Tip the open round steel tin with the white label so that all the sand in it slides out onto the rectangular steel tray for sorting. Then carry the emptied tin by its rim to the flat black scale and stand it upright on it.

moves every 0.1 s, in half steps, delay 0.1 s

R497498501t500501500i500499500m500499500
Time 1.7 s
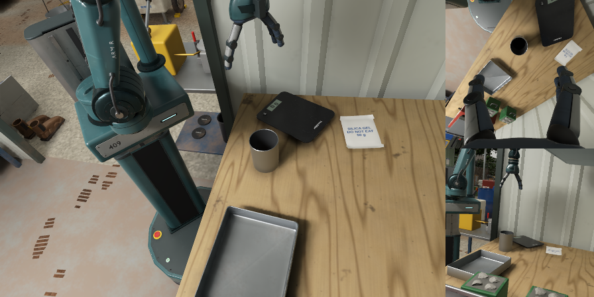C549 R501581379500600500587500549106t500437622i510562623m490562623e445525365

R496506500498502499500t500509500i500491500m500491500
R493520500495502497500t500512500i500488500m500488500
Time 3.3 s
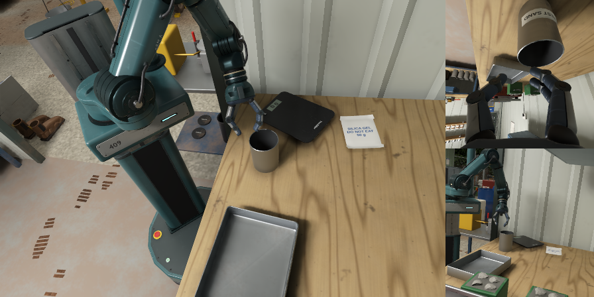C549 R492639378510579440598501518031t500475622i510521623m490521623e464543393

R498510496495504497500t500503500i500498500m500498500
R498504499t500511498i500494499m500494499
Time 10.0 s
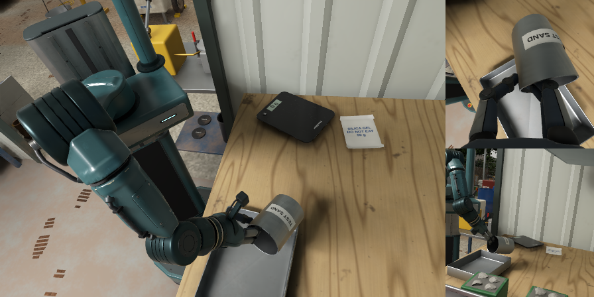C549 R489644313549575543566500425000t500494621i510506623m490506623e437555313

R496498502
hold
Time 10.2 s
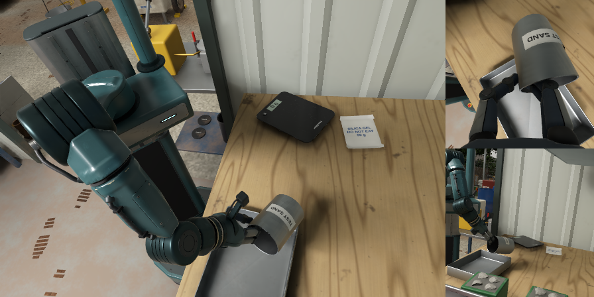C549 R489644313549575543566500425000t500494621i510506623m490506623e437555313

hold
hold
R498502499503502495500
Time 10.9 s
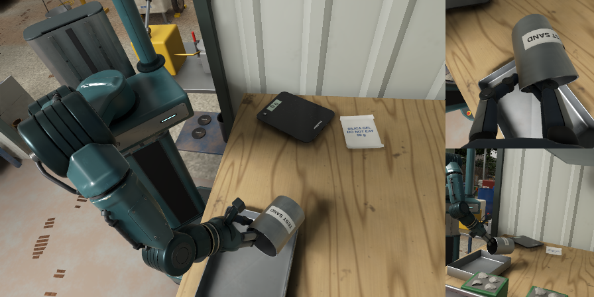C549 R489647312559566547562501421000t500494621i510506623m490506622e435561310

R490514494520512472500e476552474
R491510495520512472500t500520488i500479488m500482491e476554478
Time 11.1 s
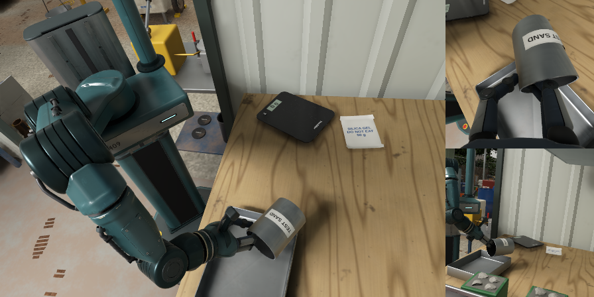C549 R488648311567556548558500419000t500494621i510506623m490506622e432566307

R493508493520512472500e478554479
R491506495518510471500
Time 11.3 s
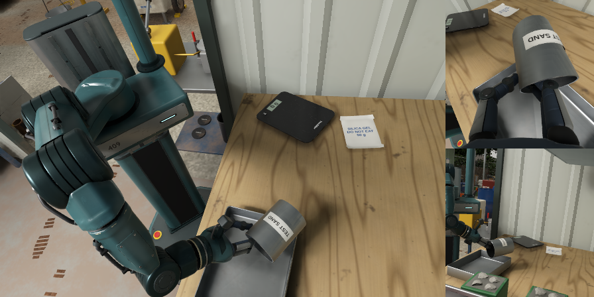C549 R488649311575545549554501416000t500494621i510506623m490506623e430572305

R491504495516508470500
R490504494516506470500
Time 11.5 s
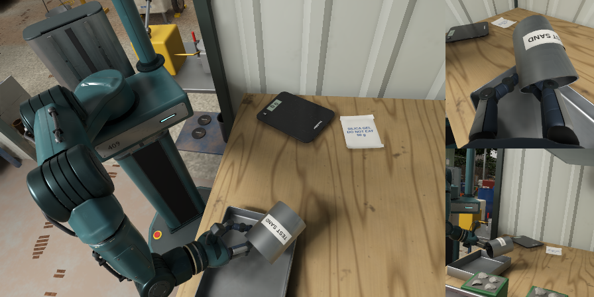C549 R487649310581534549552500414000t500494621i510506623m490506623e428578303

R489504495519506469500
R489504495519504469500
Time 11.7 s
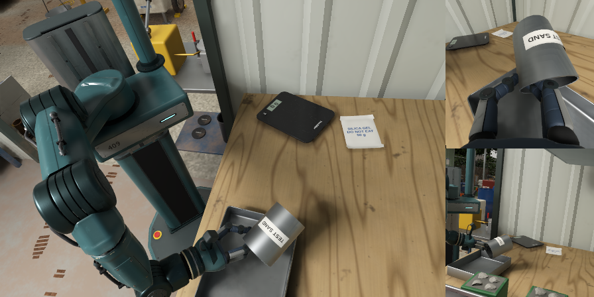C549 R486650309585521549550500413000t500494621i510506623m490506623e426585302

R489504495517502468500
R489500495517500468500
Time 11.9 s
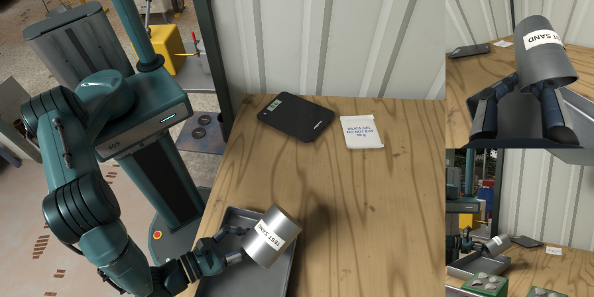C549 R485650308587507549549500413000t500494621i510506623m490506623e425593301

R489492495517500468500i500478487
R489472498517500468500
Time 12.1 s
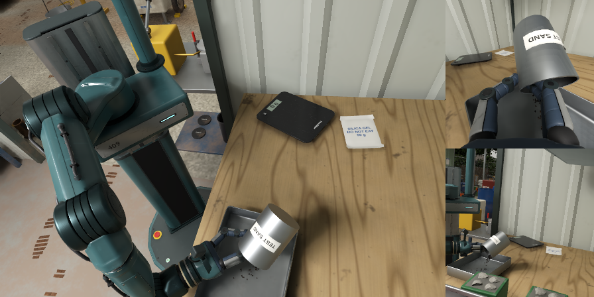C549 R484649307587494549549500413000t500494621i510506623m490506623e424601302

R490454496516500470500
R490448496514500473500
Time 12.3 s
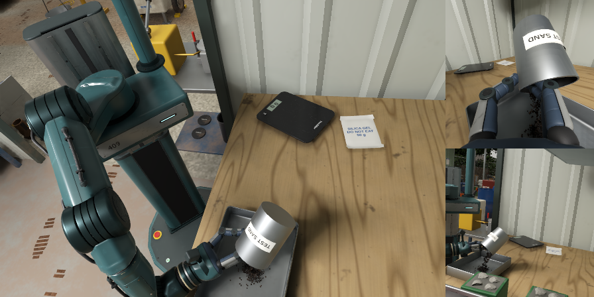C549 R483644307585481549549500413000t500494621i510506623m490506623e424603302

R493452496514500478500
R494464499511500483500
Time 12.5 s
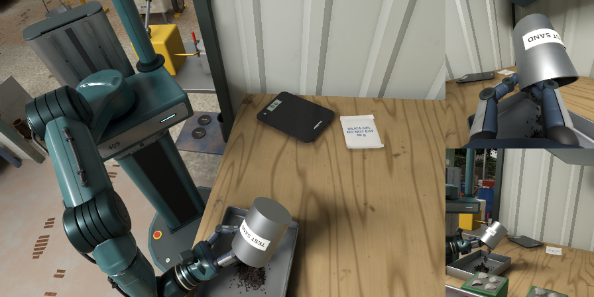C549 R482639306583471547549500413000t500494621i510506623m490506623e424603302

R497476501506500487500
R499488502
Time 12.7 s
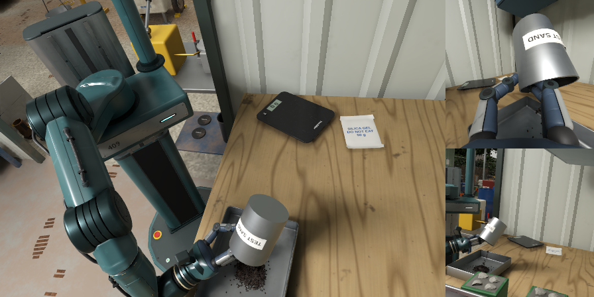C549 R482636306582466547549500413000t500494621i510506623m490506623e425603302

R499496502501500498500
hold
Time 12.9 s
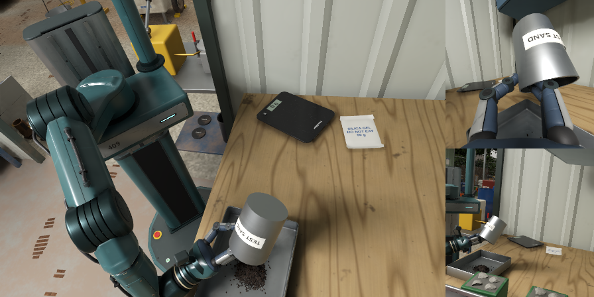C549 R482636306582466546549500413000t500494621i510506623m490506623e425603302

hold
hold
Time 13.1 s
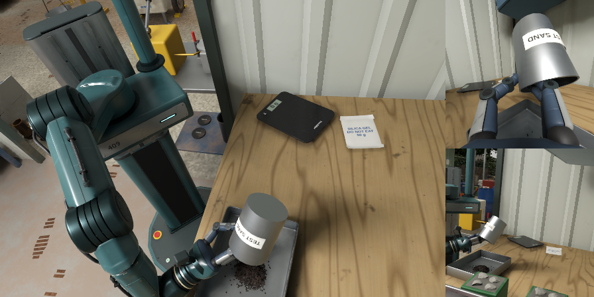C549 R482636306582466546549500413000t500494621i510506623m490506623e425603302

hold
R498498503496500507500
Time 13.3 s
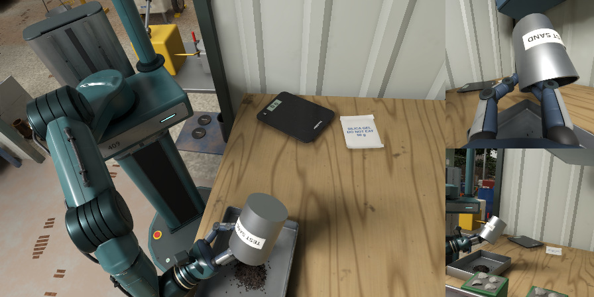C549 R482636306582466546549500413000t500494621i510506623m490506623e425603302

R500496504491500515500
R500494507483496527500
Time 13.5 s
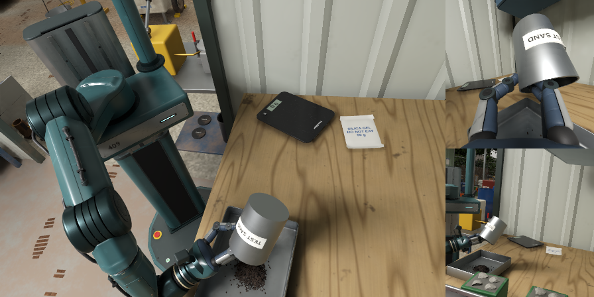C549 R482636306583472547549500413000t500494621i510506623m490506623e424599301

R503494511477494537500
R505494519473490544500
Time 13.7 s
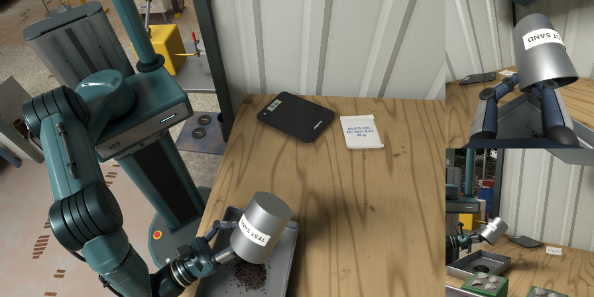C549 R483636307585488551551500414000t500494621i510506623m490506623e424590300

R509494527471486548500t500520489i500478486
R516494536469484547500
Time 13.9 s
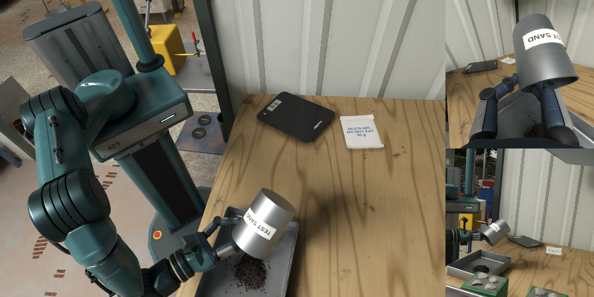C549 R484636310583509555555501417000t500494621i510506623m490506623e425579301

R519494542465480545500
R522494551465476542500e533418549
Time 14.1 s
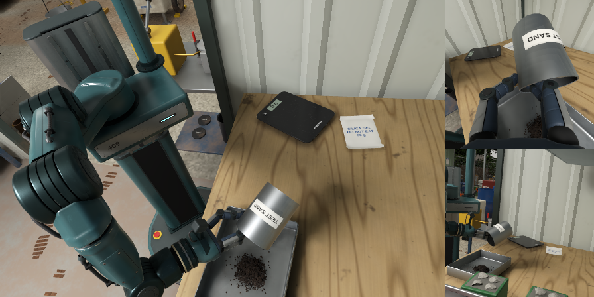C549 R486636315575530558561501421000t500493621i510506623m490506623e428568305

R526494561464474539500
R529492567463470533500
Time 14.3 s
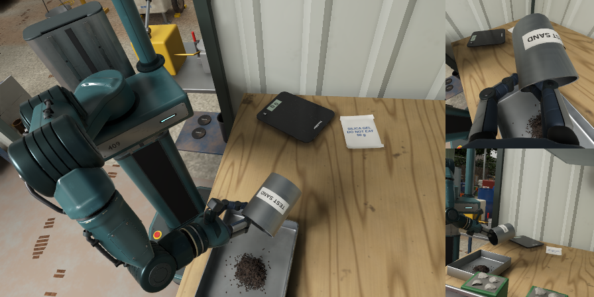C549 R489636321563549560569500427000t500493621i510506623m490506623e432560311

R533494572462468531500
R536496579460466527500
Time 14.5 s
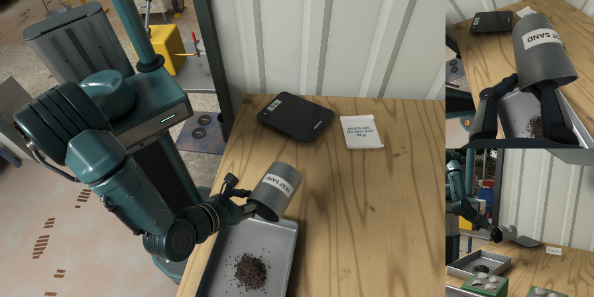C549 R492636329549564559577500436000t500493621i510506623m490506623e438553318

R536496583459464521500
R537496589459462517500
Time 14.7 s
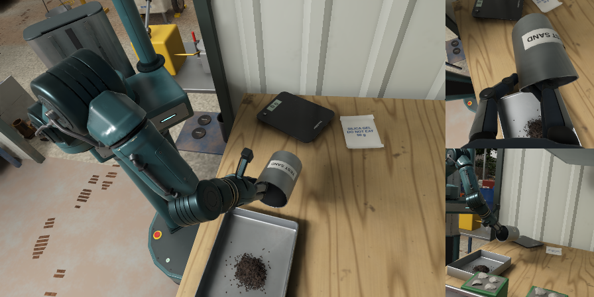C549 R496636338535577553585498448000t500493621i510506623m490506623e444548327

R537498593460462515500
R538498594458462511500
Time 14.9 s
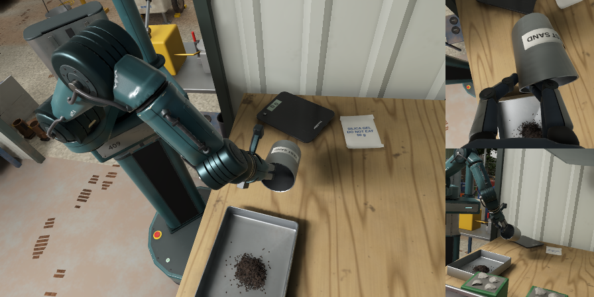C549 R501636348522587545592496461000t500493621i510506623m490506623e451545336

R539498597456460506500
R537498600457460502500
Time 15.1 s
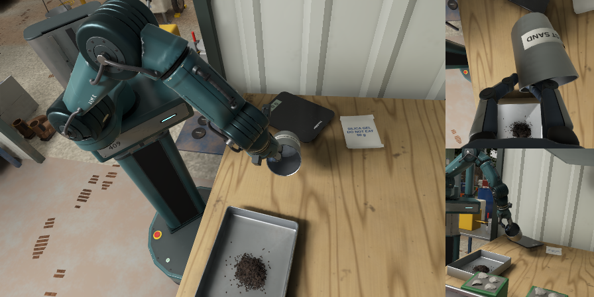C549 R505636358514594532597494477000t500493621i510505623m490506623e457542346

R537500600456462499500
R537502600458462495500
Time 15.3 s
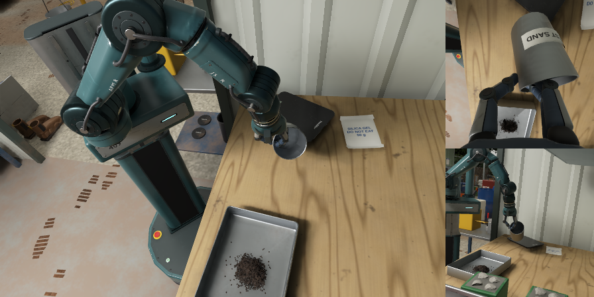C549 R510637369510598518599492493000t500493621i510505623m490506623e462541357

R537504600459460491500
R534506596458460488500
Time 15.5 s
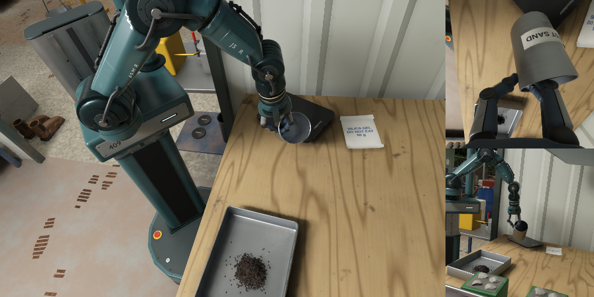C549 R514637379510599504599489510000t500493621i510505623m490506623e467541368

R532506593460460485500e526524596
R529508586460460480500e515532589
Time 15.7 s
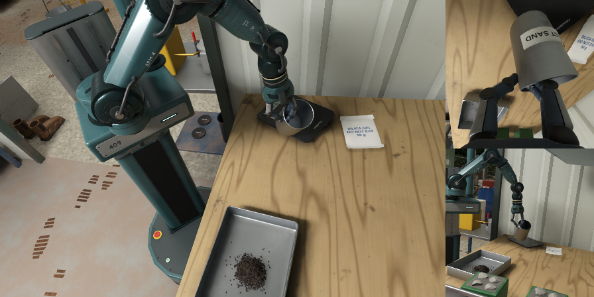C549 R519638390516598491596487527000t500493621i510505623m490506623e470543378

R528508581462460479500
R524510571465460476500
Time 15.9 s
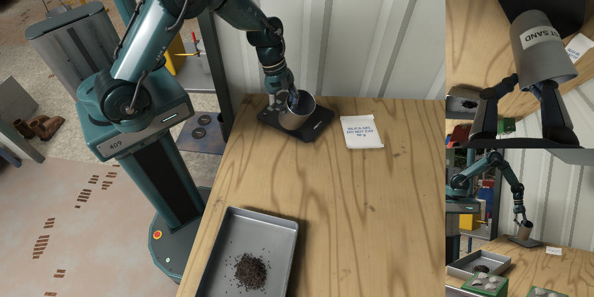C549 R522639398525595479589486543000t500493621i510505623m490506623e471547388

R520514562467460473500
R514516546472462473500
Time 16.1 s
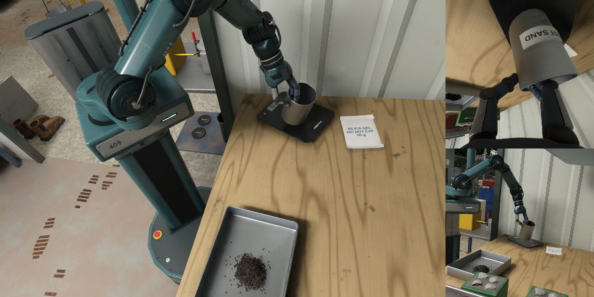C549 R525641405538589473580484558000t500493621i510505623m490507623e471550395

R509514531475466475500
R502512515483476482500
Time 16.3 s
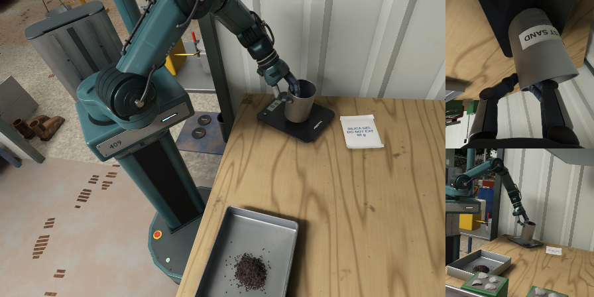C549 R527643409549582470570484569000t500493621i510505623m490507623e469554399

R500508504490486489500
R500504500497492493500
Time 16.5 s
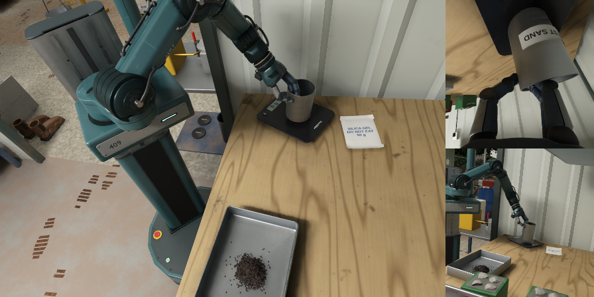C549 R527644410554578469565484574000t500493621i510505622m490507623e468556400

hold
hold
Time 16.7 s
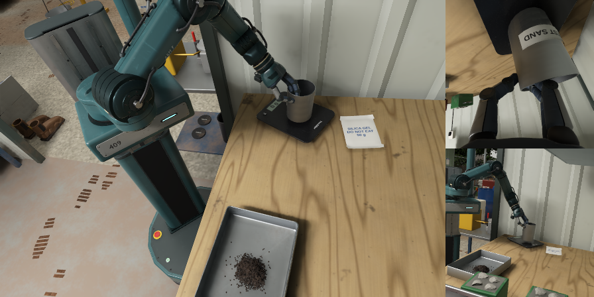C549 R527644410555578470564483575000t500493621i510505622m490507623e468557400

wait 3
R495498497
hold
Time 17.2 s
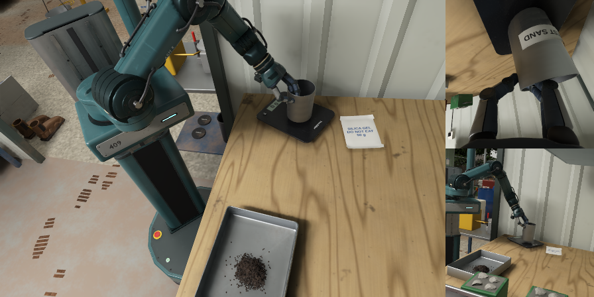C549 R527644410555578470564483575000t500493621i510505622m490507623e468556400

hold
R498498499
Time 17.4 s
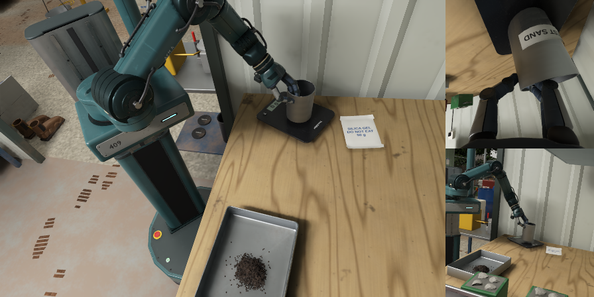C549 R527644410555578470564483575000t500493621i510505622m490507623e468556400

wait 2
R497502498499500497500
R496508500500500496500
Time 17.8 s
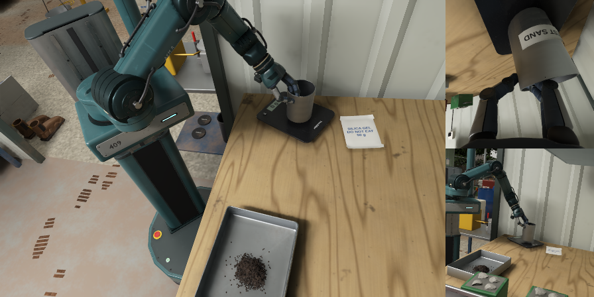C549 R527644410556578470564483575000t500493621i510505622m490507623e468557400

R496512500501500494500
R496512500501500494500
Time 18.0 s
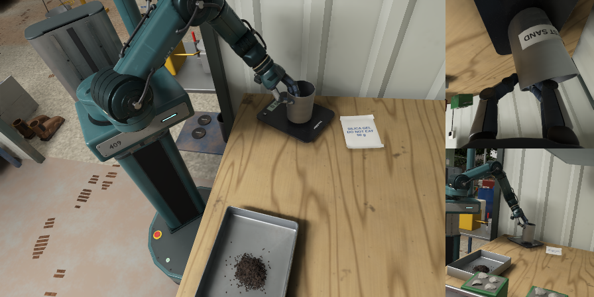C549 R527645410557577470564482575000t500493621i510505622m490507623e468558400

R497510498
R497508498
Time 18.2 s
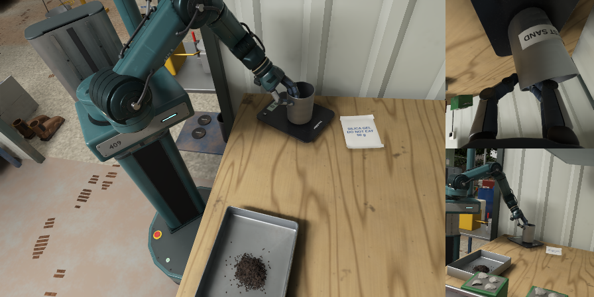C549 R527647410558576470564480575000t500493621i510505622m490507623e467560400

R497506498
hold
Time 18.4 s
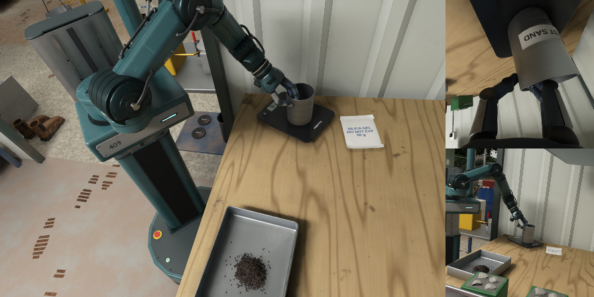C549 R527648409558576471563480575000t500493621i510505622m490507623e468560400

R497500501
hold
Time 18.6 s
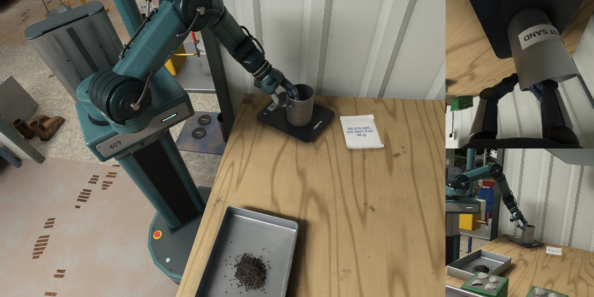C549 R527648409558576471563480575000t500493621i510505622m490507623e468560400

Ri500480487m500480489
hold
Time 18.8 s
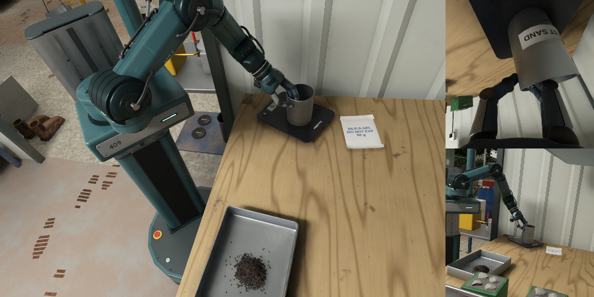C549 R527648410558576471563480575000t500493621i510505622m490507623e468560400

Rt500515492i500484491m500485492
Rt500505498i500494498m500495498
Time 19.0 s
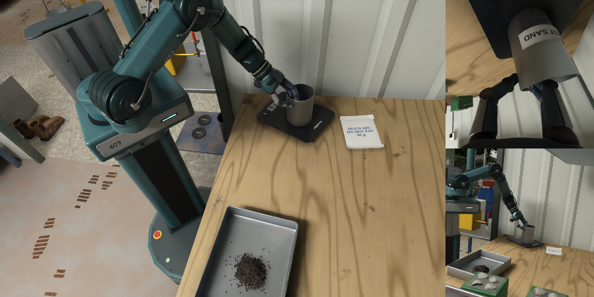C549 R527648410558576471563480575000t500493621i510505622m490507623e468560400

Rt500499500i500501500m500501500
Rt500498500i500502500m500502500
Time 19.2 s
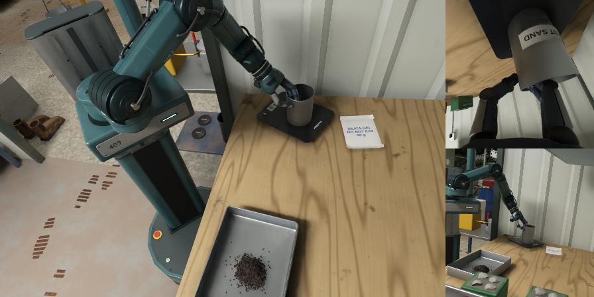C549 R527648410558576471563480575000t500493622i510505623m490508623e468560400

Rt500497500i500503500m500503500
Rt500496500i500504500m500504500
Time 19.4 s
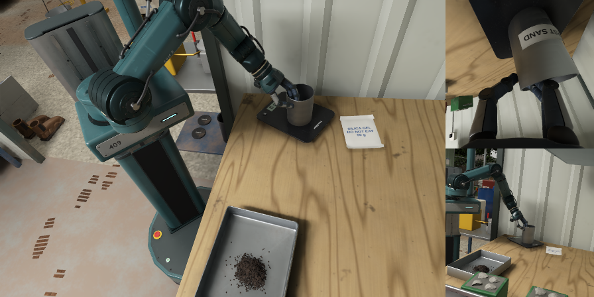C549 R527648410558576471563480575003t500491622i510507623m490509624e468560400

Rt500491500i500510499m500508499
Rt500493501i500508500
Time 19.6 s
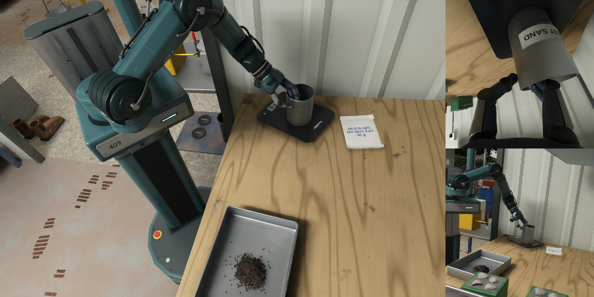C549 R527648410558576471563480575007t500489622i510509623m490511624e468560400

Rt500495500m500505500
Rm500502500
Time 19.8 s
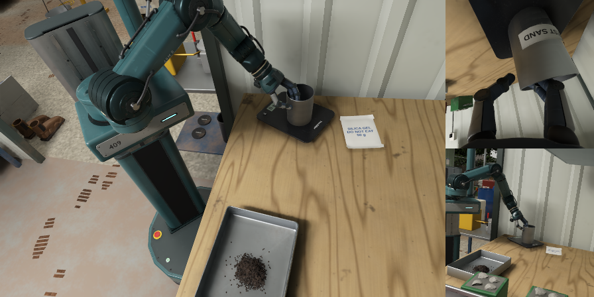C549 R527648410558576471563480575017t500484622i510515623m490516623e468560400

Rt500497500i500503500m500502500
R496490500i500503500m500502500
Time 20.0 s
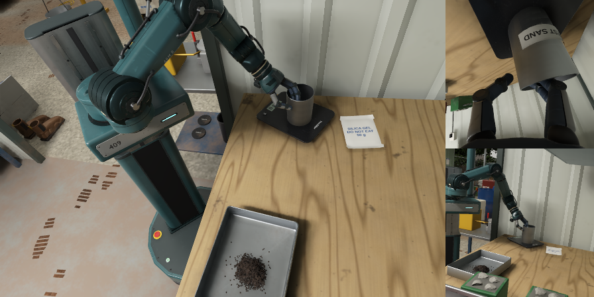C549 R527648410558576471563480575019t500483622i510516623m490517623e468560400

R493478500t500496500i500505500m500504500
R489462503t500495500i500506500m500506500
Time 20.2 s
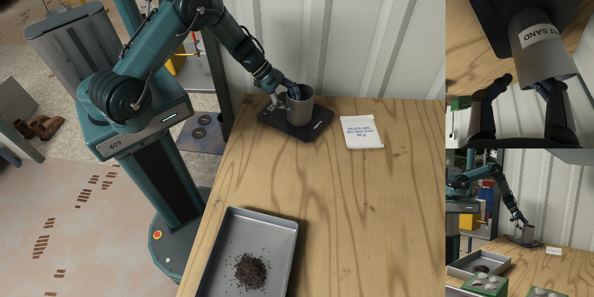C549 R527647410558576471563480575023t500481622i510518623m490518623e467559400

R486446503i500504500m500504500
R484430507t500493500i500508500m500508500
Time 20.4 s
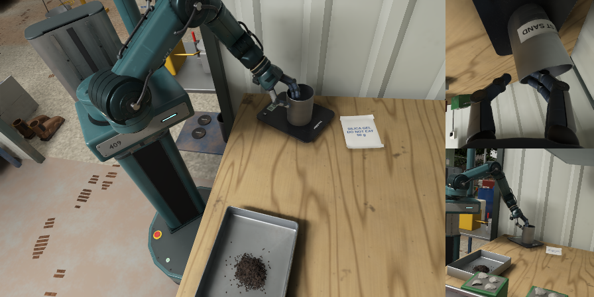C549 R526642410559576471563480575029t500478622i510521623m490521623e465554399

R481422507t500496500i500504500m500504500
R481428507t500491500i500509500m500509500
